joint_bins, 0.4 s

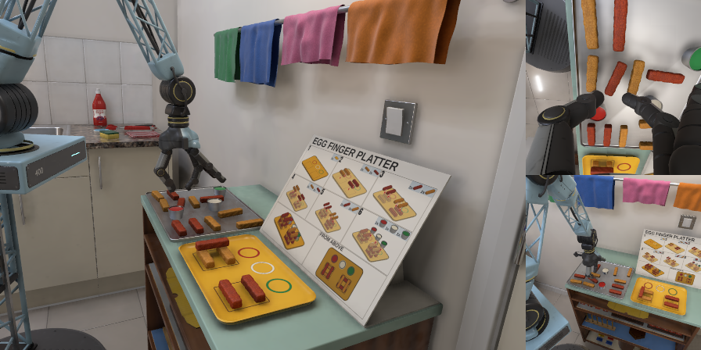R joints 5 20 21 135 -17 25 4, 495 108 941, 2 0 -100, 90 44 2, 28, tips 0 -27 176, 30 122 160, 0 24 178, -30 123 159. Torso joints 518. Camera 673 -961 1277, 6 96 -27, 100 -5 5

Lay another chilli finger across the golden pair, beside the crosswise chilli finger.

85 133 124 130 122 120 170 41 128 129 128 128 127 128 128 128 128 128 128 128 128
